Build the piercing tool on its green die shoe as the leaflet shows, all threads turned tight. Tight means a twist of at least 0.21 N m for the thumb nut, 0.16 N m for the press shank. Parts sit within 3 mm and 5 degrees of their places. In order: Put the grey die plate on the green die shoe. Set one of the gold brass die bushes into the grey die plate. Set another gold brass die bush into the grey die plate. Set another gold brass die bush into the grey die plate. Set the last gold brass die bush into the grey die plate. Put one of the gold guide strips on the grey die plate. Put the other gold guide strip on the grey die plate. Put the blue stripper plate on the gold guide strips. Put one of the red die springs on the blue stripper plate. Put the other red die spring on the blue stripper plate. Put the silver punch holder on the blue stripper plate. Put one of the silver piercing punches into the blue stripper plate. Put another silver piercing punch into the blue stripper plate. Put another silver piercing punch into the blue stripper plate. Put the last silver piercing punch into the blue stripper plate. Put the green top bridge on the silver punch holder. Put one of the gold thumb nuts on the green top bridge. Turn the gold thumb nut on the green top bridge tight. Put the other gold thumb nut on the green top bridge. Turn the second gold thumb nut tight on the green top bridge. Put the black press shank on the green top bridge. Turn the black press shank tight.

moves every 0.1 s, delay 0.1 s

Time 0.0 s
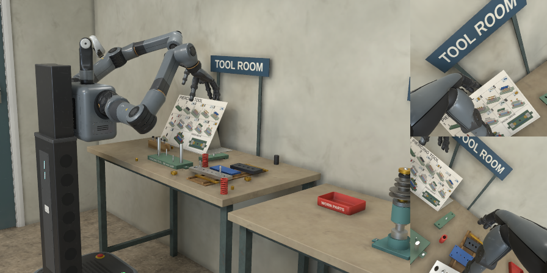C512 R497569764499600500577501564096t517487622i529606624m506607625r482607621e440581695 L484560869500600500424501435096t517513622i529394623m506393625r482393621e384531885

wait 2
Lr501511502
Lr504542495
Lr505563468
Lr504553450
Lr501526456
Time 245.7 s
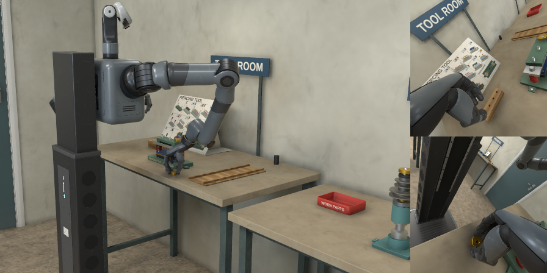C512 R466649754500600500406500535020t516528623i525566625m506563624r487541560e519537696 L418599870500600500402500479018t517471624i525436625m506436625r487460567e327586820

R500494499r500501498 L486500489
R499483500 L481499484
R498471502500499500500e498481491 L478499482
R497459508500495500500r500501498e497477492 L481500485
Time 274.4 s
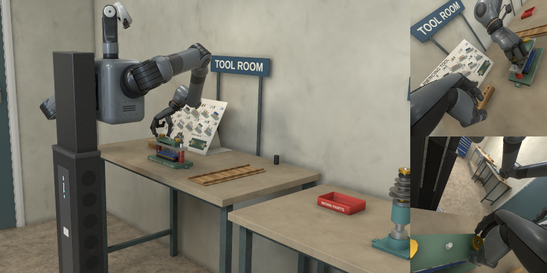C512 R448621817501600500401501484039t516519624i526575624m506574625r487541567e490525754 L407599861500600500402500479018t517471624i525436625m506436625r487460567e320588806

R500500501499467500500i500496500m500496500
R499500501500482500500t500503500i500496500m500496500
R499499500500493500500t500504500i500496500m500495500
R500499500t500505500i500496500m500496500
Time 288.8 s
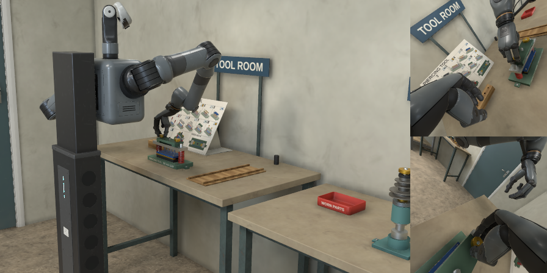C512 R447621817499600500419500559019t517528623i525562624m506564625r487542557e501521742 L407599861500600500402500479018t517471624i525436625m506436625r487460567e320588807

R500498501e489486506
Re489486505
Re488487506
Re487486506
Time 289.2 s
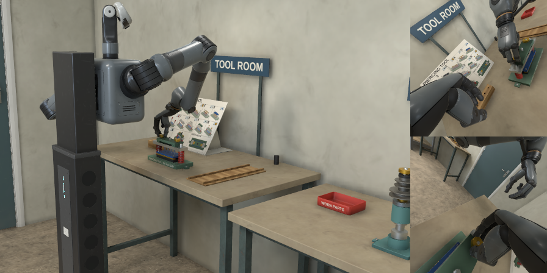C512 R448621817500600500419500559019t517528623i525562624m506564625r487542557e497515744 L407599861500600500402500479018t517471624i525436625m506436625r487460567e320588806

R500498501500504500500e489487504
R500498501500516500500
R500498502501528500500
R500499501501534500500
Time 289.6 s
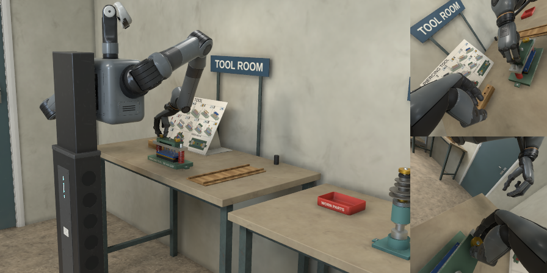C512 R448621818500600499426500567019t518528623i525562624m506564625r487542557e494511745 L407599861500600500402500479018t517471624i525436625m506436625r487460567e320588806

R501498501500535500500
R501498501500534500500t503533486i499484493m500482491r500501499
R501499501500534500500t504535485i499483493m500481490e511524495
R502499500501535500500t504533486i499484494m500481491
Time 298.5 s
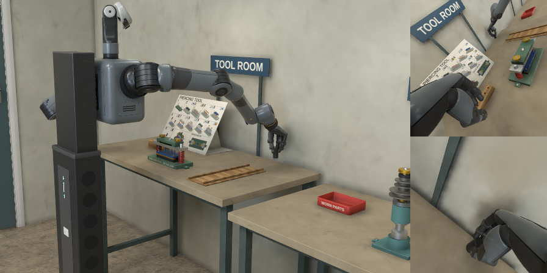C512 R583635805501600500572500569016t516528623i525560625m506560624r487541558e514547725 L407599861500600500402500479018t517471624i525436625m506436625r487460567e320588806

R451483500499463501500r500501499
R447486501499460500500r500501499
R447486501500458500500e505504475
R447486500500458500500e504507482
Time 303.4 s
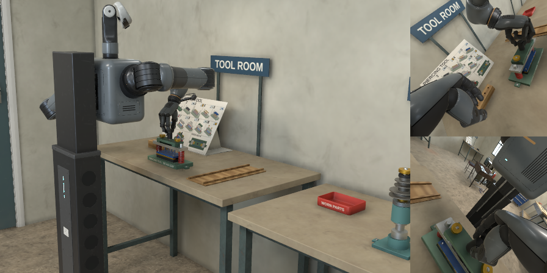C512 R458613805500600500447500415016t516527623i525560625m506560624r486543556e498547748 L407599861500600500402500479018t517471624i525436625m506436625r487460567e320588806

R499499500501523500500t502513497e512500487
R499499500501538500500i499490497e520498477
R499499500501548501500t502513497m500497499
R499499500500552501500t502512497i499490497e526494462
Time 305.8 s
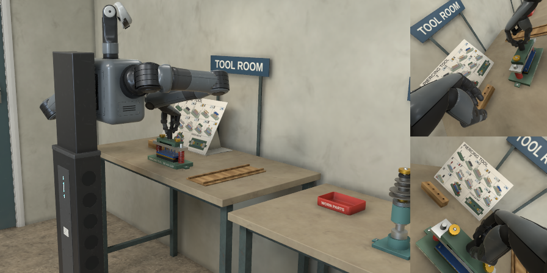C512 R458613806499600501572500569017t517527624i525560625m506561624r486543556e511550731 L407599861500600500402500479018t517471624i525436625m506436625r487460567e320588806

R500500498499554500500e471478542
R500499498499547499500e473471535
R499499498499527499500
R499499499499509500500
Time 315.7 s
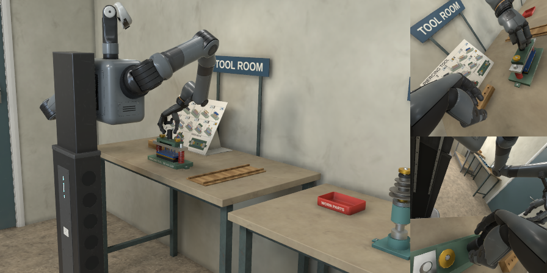C512 R458615805500600501400500503035t517520623i526572625m506573624r487540567e498512740 L407599861500600500402500479018t517471624i525436625m506436625r487460567e320589807

R500499501499459499500t500504500i499495500m500496500e476510528
R499499501499477500500t500504500i499495500m500496500
R499499501499490500500i499495500m500496500
Rt500499500i499494500m500496500
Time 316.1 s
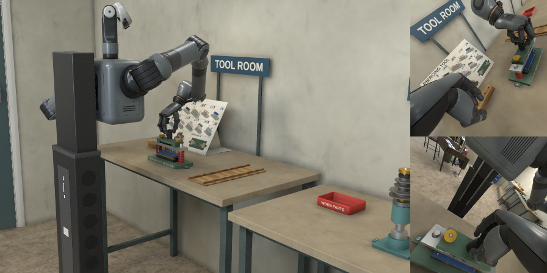C512 R458614805500600500417500444026t517525623i525566625m506568624r487540567e490516751 L407599861500600500402500479018t517471624i525436625m506436625r487460567e320588807

R500500500i499494500m500496500
Ri499494500m500496500
R500500500500501500500i500499499m500496500
R500500501500510500500i500500499m500495500
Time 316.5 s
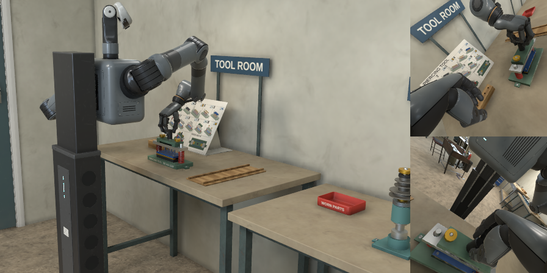C512 R458614805500600500418500442021t517524623i525560625m506563624r487540567e489517752 L407599861500600500402500479018t517471624i525436625m506436625r487460567e320589807

R501500501500523500500m500498500
R501500501501539500500t500505499i500495499m500499499
R501500500501551500500t501510499i499492499m500497498r500500497
R500499500501557501500t501514497i499490498m500495497e522482464
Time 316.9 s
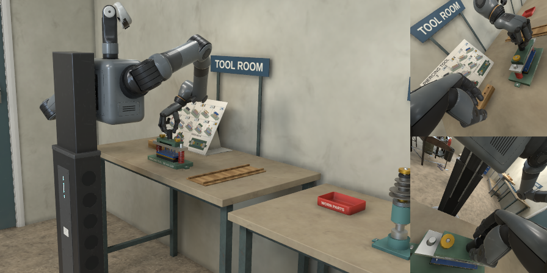C512 R458615805500600500404500472020t517524623i525560625m506561625r487540567e494515747 L407599861500600500402500479018t517471624i525436625m506436625r487460567e320589806

R500499501501559501500m500494497r500500497
R500500502500559501500t502513497i499490497m500493497r500500497
R500499502500559500500r500500497
R501499501501559500500r500500497
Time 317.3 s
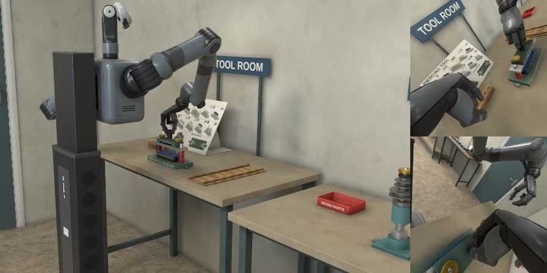C512 R457615805500600500417500555017t516526623i525559625m506561624r487540563e502508732 L407599861500600500402500479018t517471624i525436625m506436625r487460567e320588806

R501500501501558500500r500500497
R501499501501558500500e502506502
R501499501500558500500m500494498r500501497
R501500500500558500500e486503528
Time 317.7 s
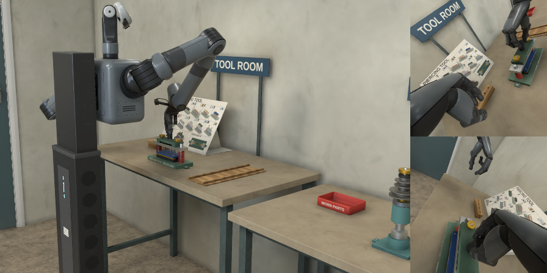C512 R457614806500600500490500600017t516526623i525559626m506560624r487540559e505509727 L407599861500600500402500479018t517471624i525436625m506436625r487460567e320588806

R501500500500559500500e479503536
R501500499500559500500r500501499
R501500499500558499500e475511537
R501500498500558499500
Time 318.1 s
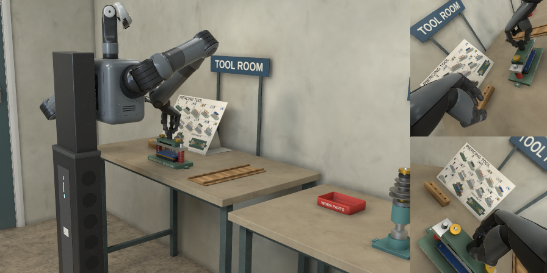C512 R458614806499600500571501570017t516526623i525559626m506560625r487542557e498512741 L407599861500600500402500479018t517471624i525436625m506436625r487460567e320588807

R501500498500556500500t502511497i499492497m500496498e479517528
R500500497499541500500t500504499i500497499m500498499
R499500497499523500500t500499500i500501500m500501500
R499499498500510500500t500499500i500501500m500501500
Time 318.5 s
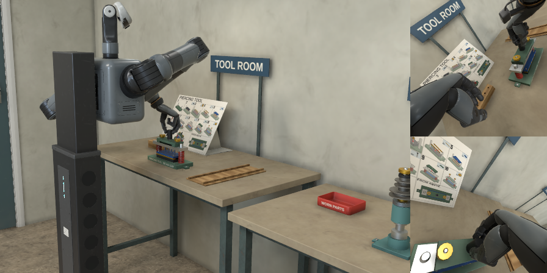C512 R459614806500600500600500501018t517526623i525559625m506560625r487542557e489518752 L407599861500600500402500479018t517471624i525436625m506436625r487460567e320588806

Rt500498500i500502500m500502500
Rt500498500i500502500m500502500
Rt500495500i500505499m500506500r500499501
Rt500493500i501514499m500510500r500499505
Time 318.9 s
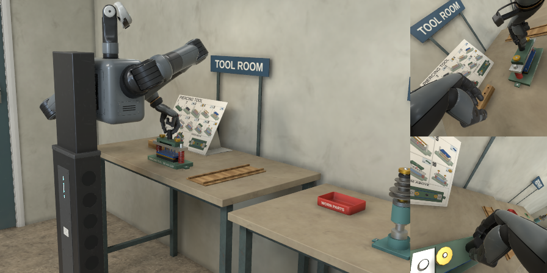C512 R458614805500600500600500491022t517524623i525562626m506562625r487542557e489519753 L407599861500600500402500479018t517471624i525436625m506436625r487460567e320588806

Rt500496500i501514498
Rt500499500i501508499r500499506
Rt500502500i500500499r500499505
R500500500500490500500i500497501r500499504
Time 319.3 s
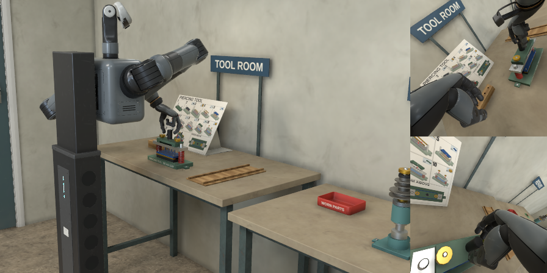C512 R458614805500600500600500492039t517519623i526576624m506572625r487541562e489519753 L407599861500600500402500479018t517471624i525436625m506436625r487460567e320588806

R500500500500477500500r500500503
R500500500500464500500t500501500e510486485
R500499501500454500500
R499499501500449500500e519484473
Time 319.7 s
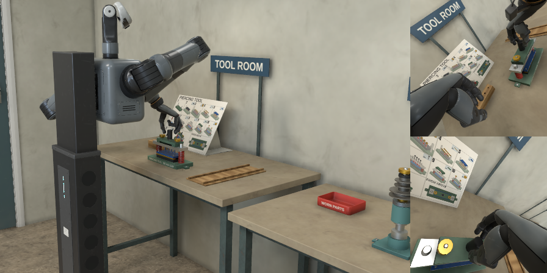C512 R458614806500600500597500523036t517520623i526573625m506572625r487540566e491516750 L407599861500600500402500479018t517471624i525436625m506436625r487460567e320588806

R499500500500448500500
R499500499500448500500e522491467
R499500499501447500500
R499500499501447500500e519497467
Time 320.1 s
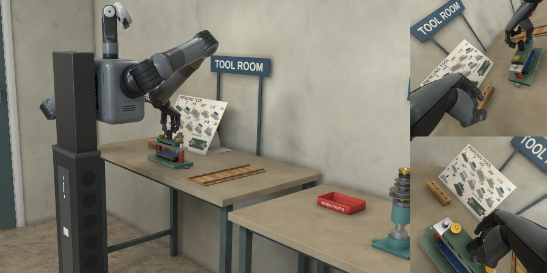C512 R458614806500600499553500585035t517521623i526573625m506572625r487540567e500510737 L407599861500600500402500479018t517471624i525436625m506436625r487460567e320588806

R500501499500448500500
R500500500500448500500
R500500500500448500500
R501500500500448500500
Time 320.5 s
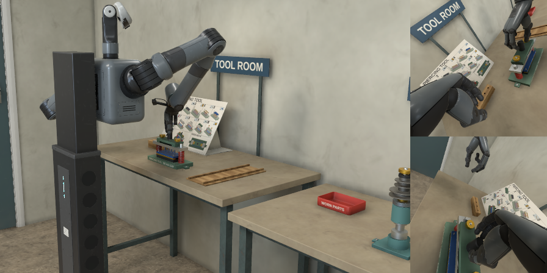C512 R457614806501600500477500597035t517521623i526573625m506572625r487540567e506509727 L407599860500600500402500479018t517471624i525436625m506436625r487460567e320588806

R501500500499447500500
R501500500499447500500e488503523
R501499500499448500500
R502500499499448500500
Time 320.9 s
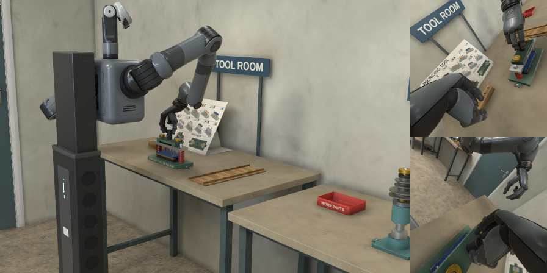C512 R457614805501600501414500551035t517521623i526573625m506572625r487540567e502508733 L407599861500600500402500479018t517471624i525436625m506436625r487460567e320588806

R502500500499448500500t500501500i500497500m500499500
R501500500499448500500t500505500i499494500m500495500
R500500501499449500500i499493500e474515534
R499500501499459500500t500504500i499493500m500495500
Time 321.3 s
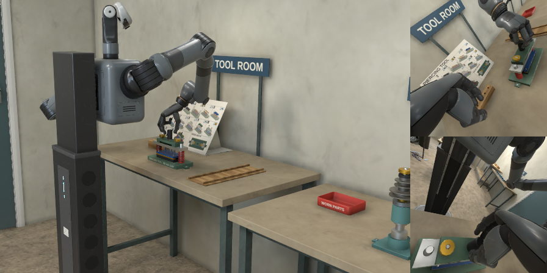C512 R458615805500600501403500475032t517522623i526570625m506571625r487540567e495514745 L407599861500600500402500479018t517471624i525436625m506436625r487460567e320589807

R499499501500475499500t500504500i499493500m500495500
R500499500500488499500t500504500i499493499m500495500
Rt500499500i499493499m500495500
Ri500498500m500495500
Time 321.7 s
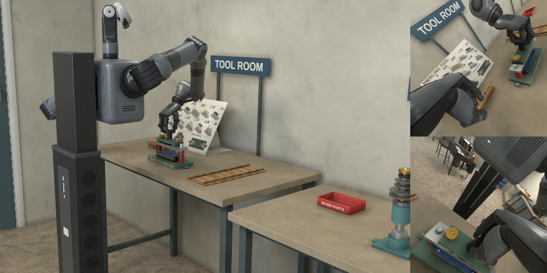C512 R458614805500600500422500437021t517526624i525562625m506564625r487540567e488517753 L407599861500600500402500479018t517471624i525436625m506436625r487460567e320588806

Rt500502499i500498499m500499499
R500500501t500508498i500496498m500497498r500500499
R500500501500508500500t501512498i500494498m500496498r500500497
R499500500500520501500t501510498
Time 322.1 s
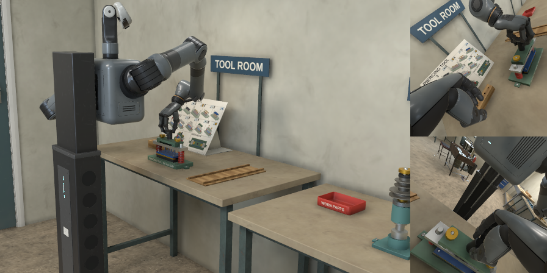C512 R458614805501600500422500437019t517526623i525561625m506562624r487540567e488517753 L407599861500600500402500479018t517471624i525436625m506436625r487460567e320588806

R499500500501534501500r500500497
R499500500501545500500r500500497e521486473
R499500501500551501500r500500497
R499500501500552501500t501511498i499493498m500495498r500500497
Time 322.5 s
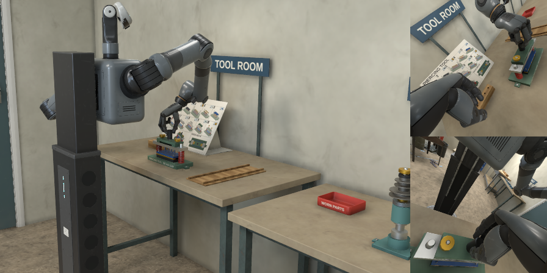C512 R458615805501600500402501480017t517527623i525560625m506562624r487540563e495513745 L407599861500600500402500479018t517471624i525436625m506436625r487460567e320588806

R499500501500553501500t501512498r500500497
R500500501501552500500t502513497
R500500502501552500500m500495498r500501497
R500500502501552500500
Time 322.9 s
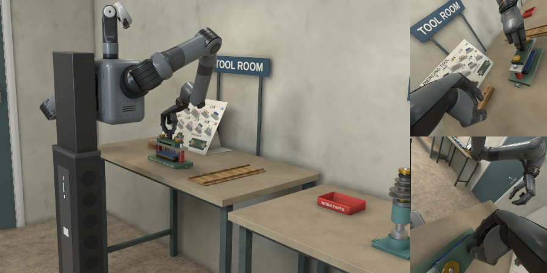C512 R457615805500600499417500556017t516528624i525560625m506562624r487540559e502508732 L407599861500600500402500479018t517471624i525436625m506436625r487460567e320589807

R500500501501553500500
R501500501501553500500r500501499
R501500501500552500500
R501500501500552500500e491504522
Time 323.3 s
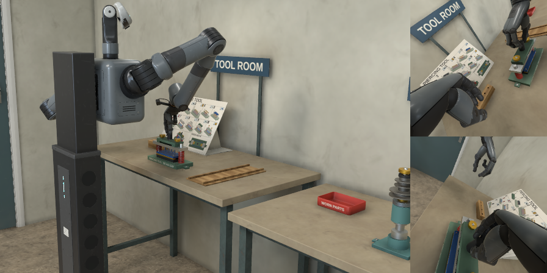C512 R457614806499600500483500598017t516528623i525560625m506562625r487542557e506509726 L407599861500600500402500479018t517471624i525436625m506436625r487460567e320589807

R501500501500552500500i499491497r500501500
R501500501500552499500e479504535
R501500500500553499500
R502500499500553499500e476510534
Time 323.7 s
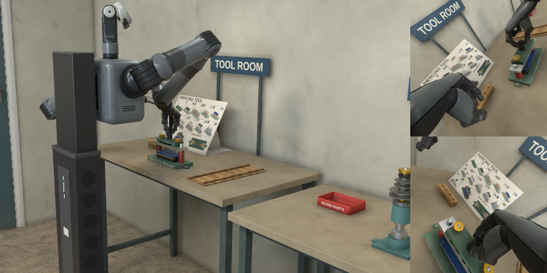C512 R458614806499600500558501582017t517528623i525561625m506562625r486543557e500511738 L407599861500600500402500479018t517471624i525436625m506436625r487460567e320588806

R502500499500552500500
R501500498500552500500t502511497i499492497e481516526
R501500497500541500500t501505499i500497499m500498499
R500500497499525499500t499500500i500501500m500501500
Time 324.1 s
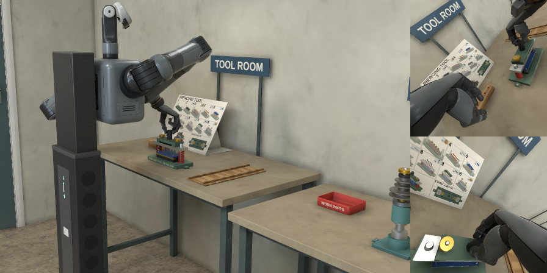C512 R458614806499600501599501515017t517528623i525560625m506562624r486543557e491517750 L407599861500600500402500479018t517471624i525436625m506436625r487460567e320588806

R500500498499512500500t500499500i500501500
Rt499499500i500502500m500502500
Rt500498500i500502500m500503500
Rt500496500i500503500m500504500
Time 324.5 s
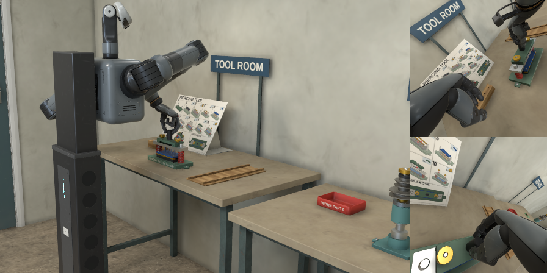C512 R458614805500600500600500491020t517526624i525563625m506563624r486543557e489520753 L407599861500600500402500479018t517471624i525436625m506436625r487460567e320588806

Rt500491499i501511499m500509500r500498504
Rt500494500i501509499r500499505
Rt500498500m500505500r500499505
Ri500501500r500499506
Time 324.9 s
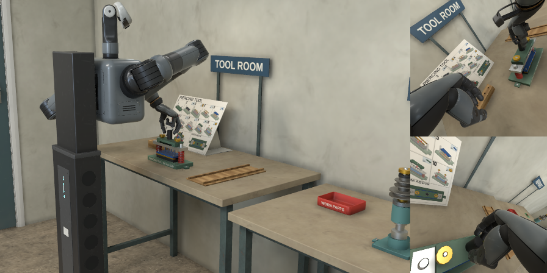C512 R458615805500600500600500491036t517519623i526571624m506571624r487541560e489520753 L407599861500600500402500479018t517471624i525436625m506436625r487460567e320588806

R500500500500493500500t500502500
R501500500500480499500r500499504
R501500500500465499500e510486486
R500500500500452500500
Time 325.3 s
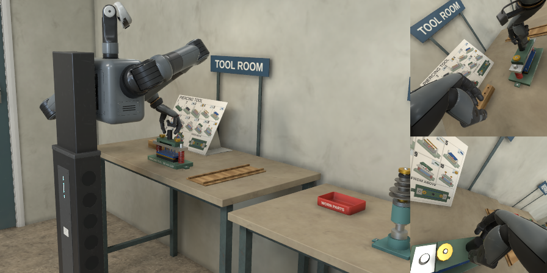C512 R458615806500600500600500505036t517521623i526573624m506572624r487540566e490519752 L407599861500600500402500479018t517471624i525436625m506436625r487460567e320588806

R499500500500444500500e521482470
R498500500500442500500
R498499500500442500500e524490462
R499500499500442500500e522492462
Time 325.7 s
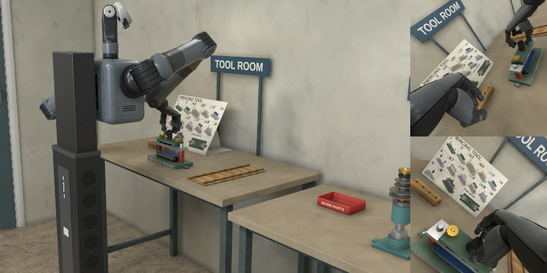C512 R458615806501600500566500575035t517521623i526572624m506572624r487540566e498512740 L407599861500600500402500479018t517471624i525436625m506436625r487460567e320588806

R499500499500441500500
R499500499500441501500
R500500499500442501500
R501499500500442500500
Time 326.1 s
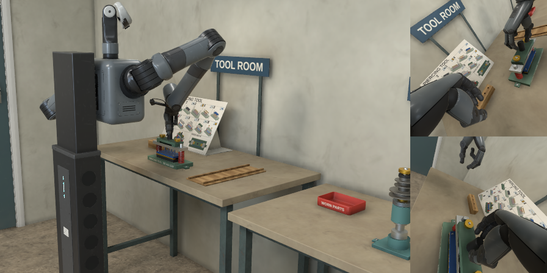C512 R457615805501600500484500599035t517521623i526572624m506572624r487540566e506510727 L407599861500600500402500479018t517471624i525436625m506436625r487460567e320588806

R501499500500442500500e488495517
R501500500499442500500
R502500499499442500500
R501499500499442500500
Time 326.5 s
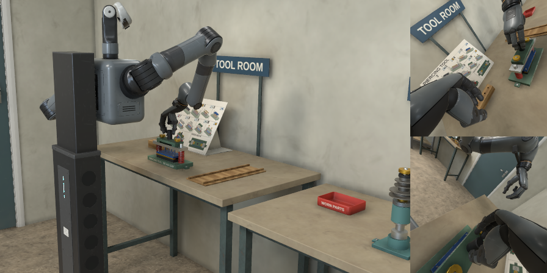C512 R457615805501600501414501551035t517521623i526572624m506572624r487540566e502508732 L407599861500600500402500479018t517471624i525436625m506436625r487460567e320589806

R501500500499442500500t500505500i500496500m500495500
R501500500499442500500
R500500501499452500500i500496500m500495500
R499499501499470500500t500504500i500496500m500495500
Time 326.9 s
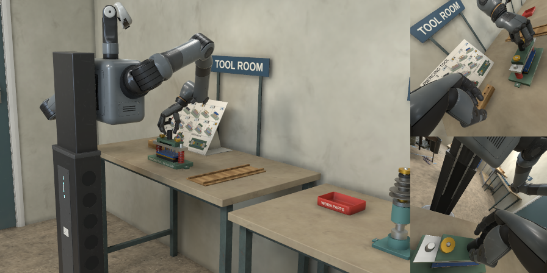C512 R458615804500600501406500466029t517524623i526570624m506569625r487540566e493515747 L407599861500600500402500479018t517471624i525436625m506436625r487460567e320589807

R499499501500485500500t500504500i500496500m500495500
Rt500499500i500496500m500495500
Ri500496500m500495500
Ri500496500m500495500
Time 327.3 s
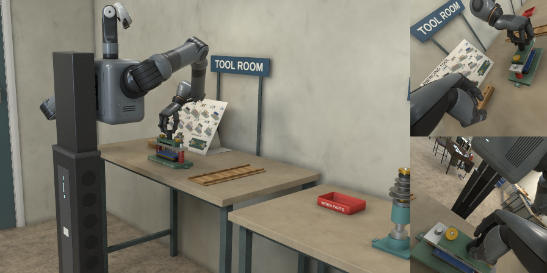C512 R458615805499600500420500440022t517526624i525565624m506563625r487540566e489517752 L407599861500600500402500479018t517471624i525436625m506436625r487460567e320589807

Ri500495500m500501500
R500500500500506499500i500495500e500496499
R500500500500517500500i500495500m500501499
R500500500500531500500t500504499i500499499m500497499
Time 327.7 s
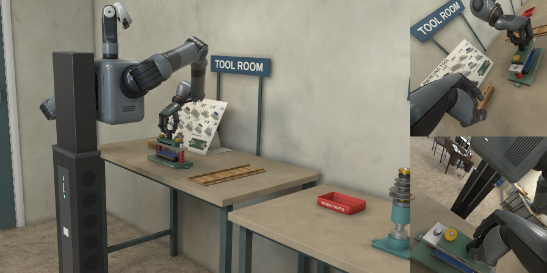C512 R458615805500600500418500443021t517524624i525561625m506563625r487540566e489517752 L407599861500600500402500479018t517471624i525436625m506436625r487460567e320588806

R500500501500543500500t500508499i500498499m500494499r500500498
R499500501501550501500t500509499i500498499m500495499r500500497e521485470
R499499501501552501500t501509498i500496498m500495498
R499499501500552501500t501510498i500495498m500495498r500500497
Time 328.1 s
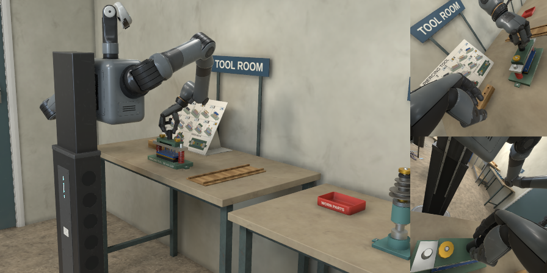C512 R457615805500600500400500499018t517526624i525560625m506561625r487540565e497512742 L407599861500600500402500479018t517471624i525436625m506436625r487460567e320588806

R500500501501552501500t501511497i500494498m500494497r500500497
R500499501501551500500t502512497m500493497
R500499501501551500500r500500497
R500500501501552500500
